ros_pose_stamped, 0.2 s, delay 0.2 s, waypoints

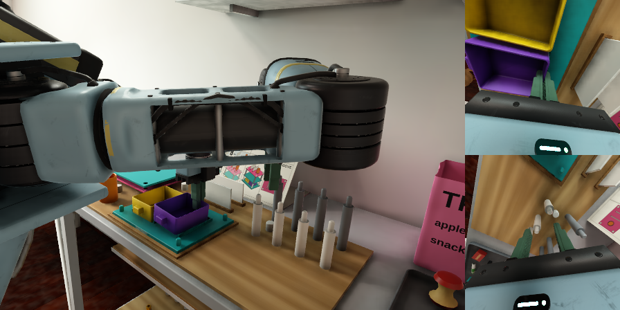R 515 -289 162, 1 0 -100, 72 69 0, 44. L 473 -105 54, -2 -4 -100, 100 -2 -2, 2. Base. Camera -61 -621 417, 76 58 -29, 62 -78 5
right_pose: {position: {x: 0.5151, y: -0.2893, z: 0.1616}, orientation: {x: 0.391, y: 0.920, z: 0.000, w: 0.005}}
right_gripper: {position: 0.0444}
left_pose: {position: {x: 0.4727, y: -0.1045, z: 0.0537}, orientation: {x: 0.712, y: 0.701, z: -0.023, w: 0.007}}
left_gripper: {position: 0.0024}
base: {forward: 0.0000, left: 0.0000, turn_left: 0.000}

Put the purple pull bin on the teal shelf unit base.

right_pose: {position: {x: 0.5162, y: -0.2892, z: 0.1609}, orientation: {x: 0.387, y: 0.922, z: 0.002, w: 0.005}}
left_pose: {position: {x: 0.4697, y: -0.1040, z: 0.0539}, orientation: {x: 0.715, y: 0.698, z: -0.042, w: 0.023}}
left_gripper: {position: 0.0003}
base: {forward: -0.0001, left: -0.0002, turn_left: 0.000}
